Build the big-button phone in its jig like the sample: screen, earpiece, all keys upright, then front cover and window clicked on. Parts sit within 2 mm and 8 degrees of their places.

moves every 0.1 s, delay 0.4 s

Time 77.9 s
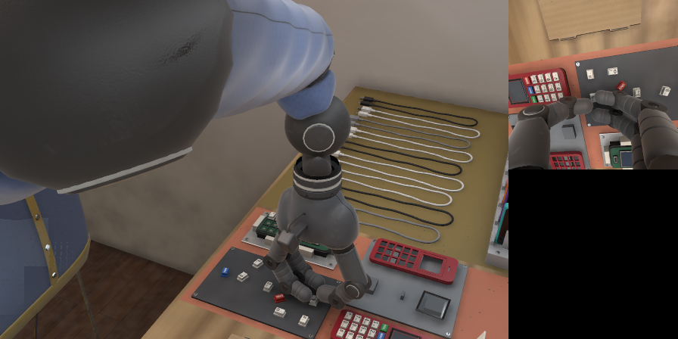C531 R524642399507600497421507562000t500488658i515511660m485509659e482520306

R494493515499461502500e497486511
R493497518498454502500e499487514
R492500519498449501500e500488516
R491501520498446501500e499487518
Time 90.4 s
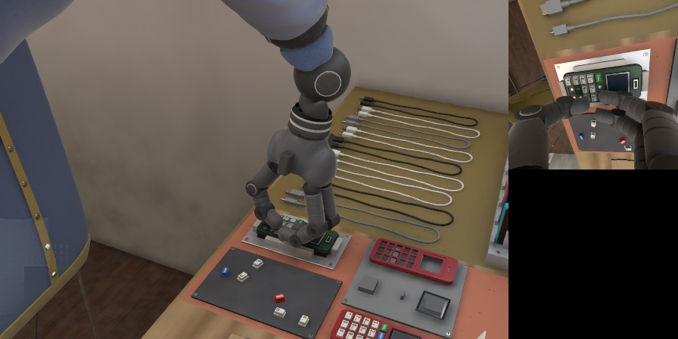C531 R514638431484599497577511437010t500483659i515518661m485513660e482500345

R492499457499530493500
R492501454498533493500e481501450
R493504458498530494500e482501460
R494508466498524495500
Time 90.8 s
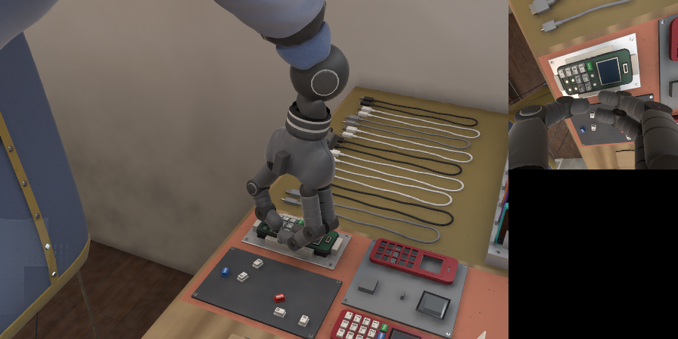C531 R513636425487599500567509426009t500483659i515516661m485514660e480500336

R495512477497517496500
R497513486498511498500
R499509495499505499500
R499504498
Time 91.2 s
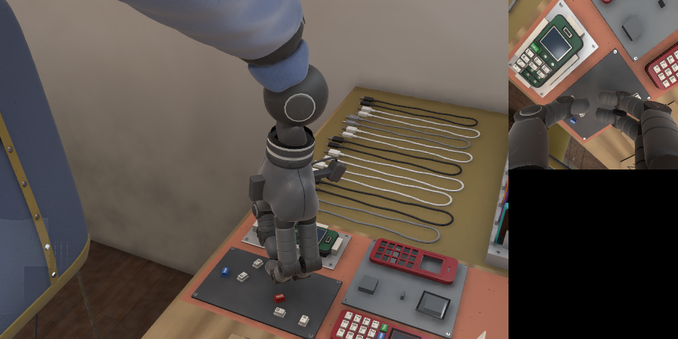C531 R510636407497600502530503405009t500483659i515515661m485514660e473501315

R499501501499500500500
hold
hold
hold
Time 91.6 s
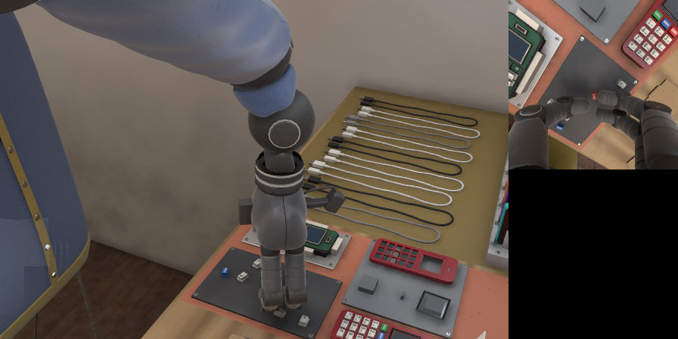C531 R509640399501600501512501401009t500483659i515515661m485514660e472503309

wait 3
R499504501
R499507500
R500507500
R500505501t500504499i500495499m500496500
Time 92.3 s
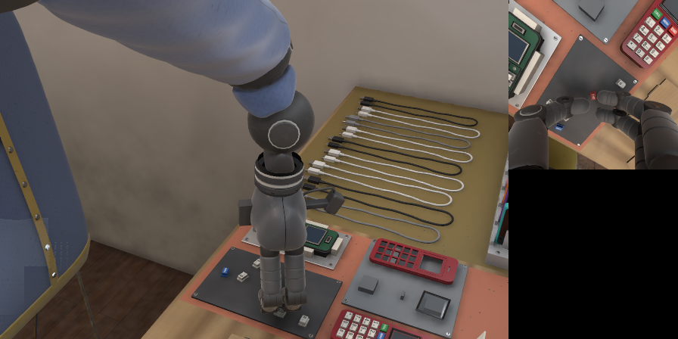C531 R509640399501600500512500401009t500483659i515515661m485514660e472503310

Rt500505499i500494499
R499502501t500505500m500495501
Rt500504500i500495500m500495500
Rt500499500i500499500m500500499
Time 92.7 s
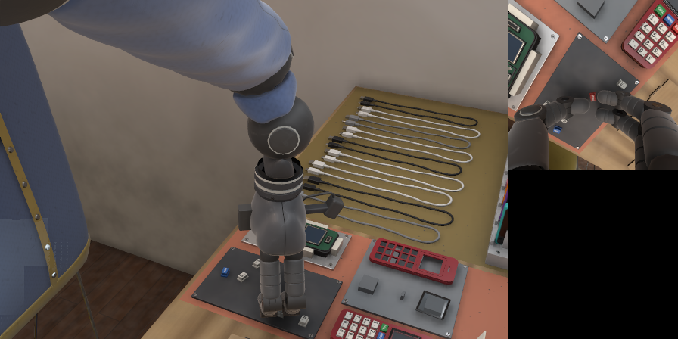C531 R509642399501600500512500401009t500483659i515515661m485514660e473504310

R499498501t500500499i500498499m500500499
R499495501t500500498
R500492501t500503499i500497499m500499500
R500490502500499500500
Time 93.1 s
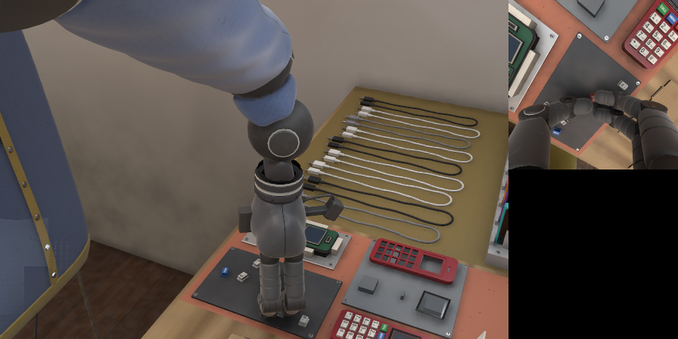C531 R509643399501600500512500401000t500488659i515511661m485510660e474505310

R501487509500494501500
R503485517501488502500t500502499i500497498
R506487528501481504500e505490524
R508492535501475505500e511492535
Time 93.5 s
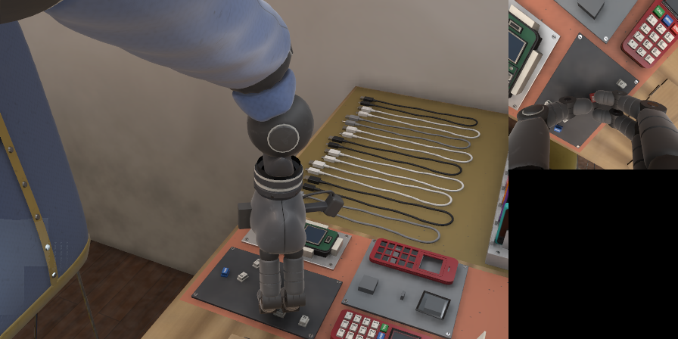C531 R509641399501600500512500401000t500487658i515510661m485509659e472504309

R510497543501469505500e515494546
R510501546500467506500
R509503542500470506500
R507505534500475505500
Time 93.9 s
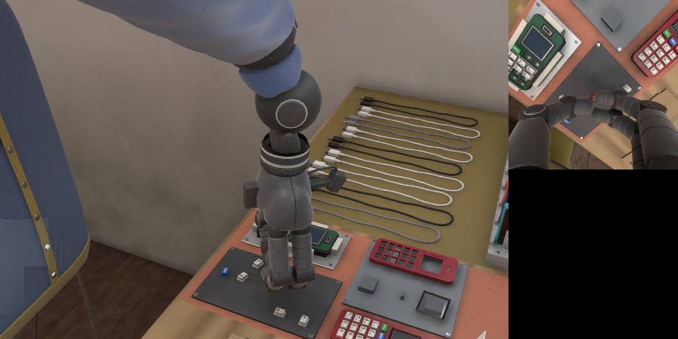C531 R510635405498600501528502404000t500488659i515511661m485509659e472500314

R505506523500483503500
R503506516500489501500
R501504508500494500500
hold
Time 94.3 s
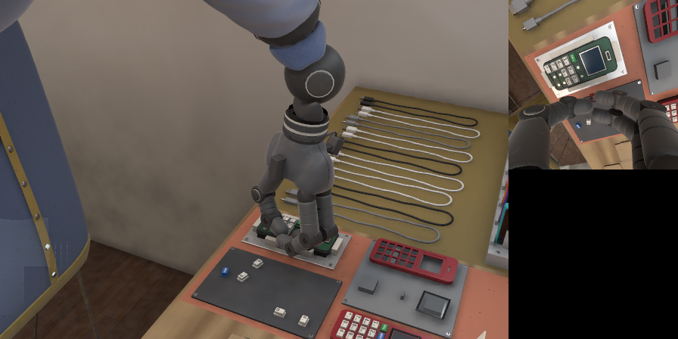C531 R514635422489599498566506425000t500488659i515511661m485509659e479498336

hold
R500500500
hold
hold
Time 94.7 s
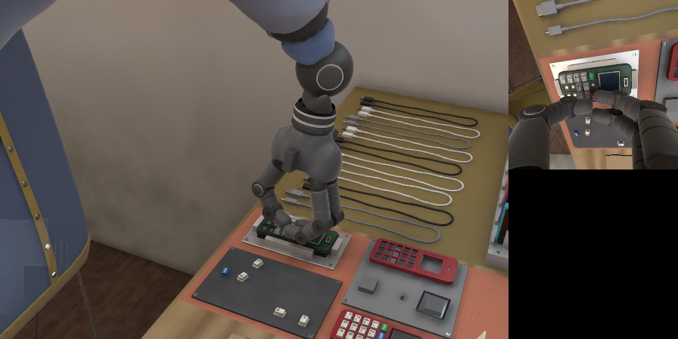C531 R516637430487599495579508439000t500488659i515511661m485509659e481499346

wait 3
R499503501499501500500
R499506501499502500500
R500507501
R500505500
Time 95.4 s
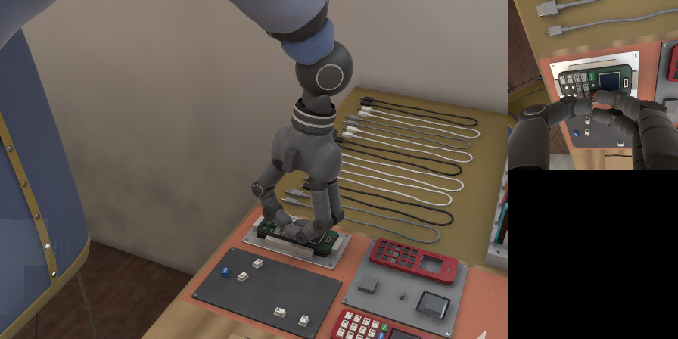C531 R516637430487599495579508439000t500488659i515511661m485509659e481499346

R500503501
R501501501
hold
Rt500501499
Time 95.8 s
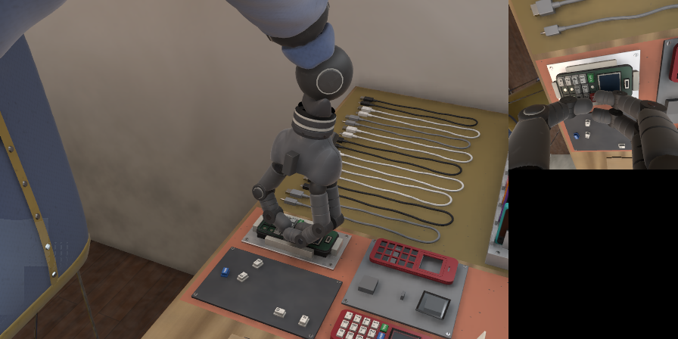C531 R516638430487599495578507437000t500488659i515511661m485509659e482500347

Rt500501500i500499500
Rt500499500i500501500m500501500
Rt500498500i500503500m500503500
Rt500496500i500504500m500504500
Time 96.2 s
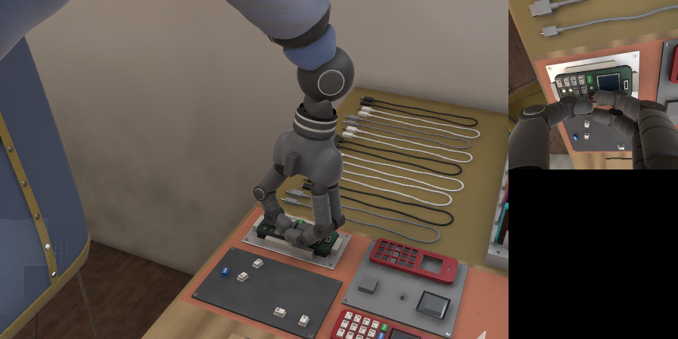C531 R517639430487599495578507437000t500488659i515511661m485509659e482500347

Rt500497500m500504501
Rm500503501
hold
Ri500500499
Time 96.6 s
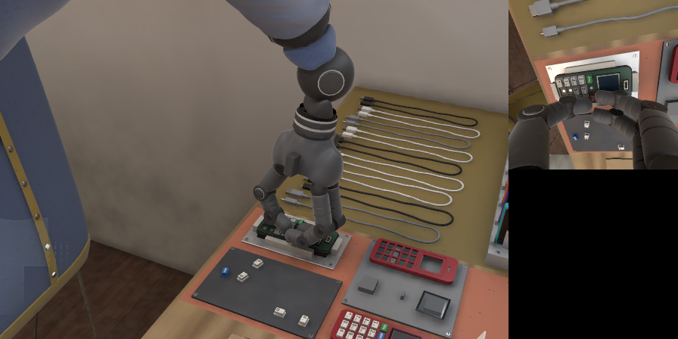C531 R517639430487599495578507437002t500486659i515512661m485510659e482500347

Rm500501500
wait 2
R499497501
R498493500
R493492496500499498500
R486495491500497497500
R476497485500494495500
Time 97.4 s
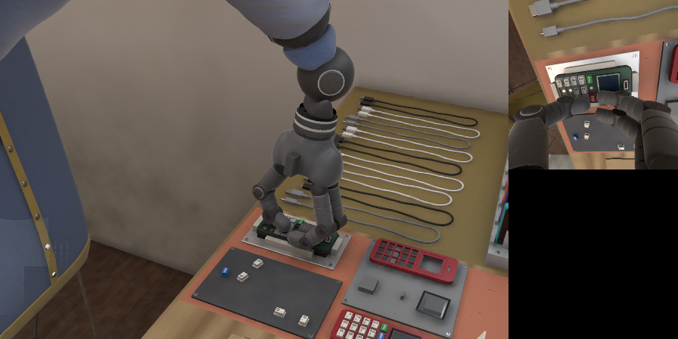C531 R517639430487599495578507437008t500484659i515514660m485514660e482500347

R469498480501492494500
R463499475502491492500e477483469
R461501473502490492500
R464505476502491493500
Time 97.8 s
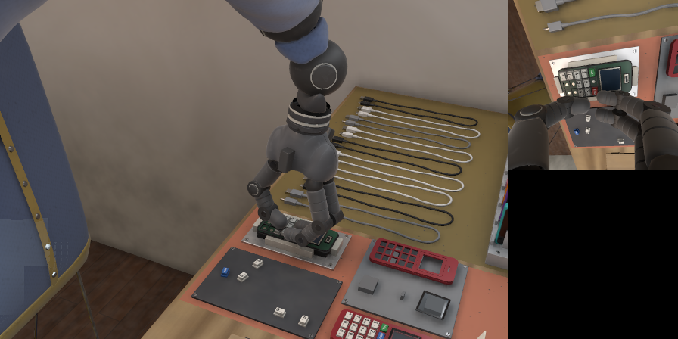C531 R514636428489599495579505439008t500484659i515514660m485514660e480497344

R471509480502493495500
R480512487501495497500
R486513492500497498500
R493509497
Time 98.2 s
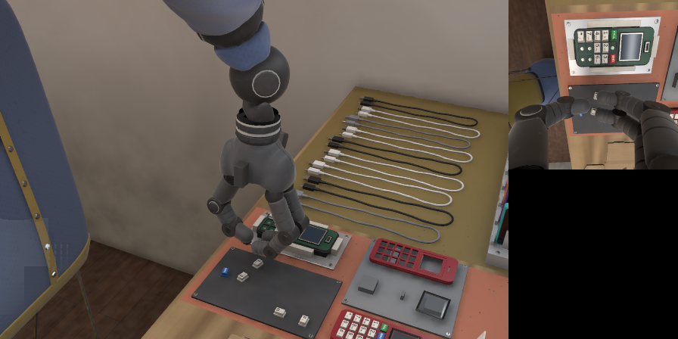C531 R500636418501600496586497450008t500484659i515514660m485514660e471491333

hold
R499501501500500500500
hold
hold
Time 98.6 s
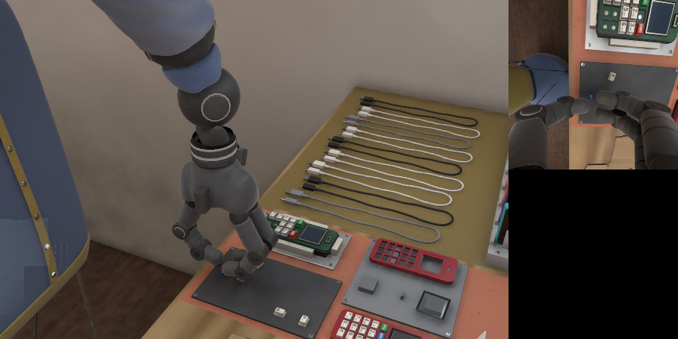C531 R491640412507600498590493457008t500484659i515514660m485514660e469491326

hold
hold
hold
hold
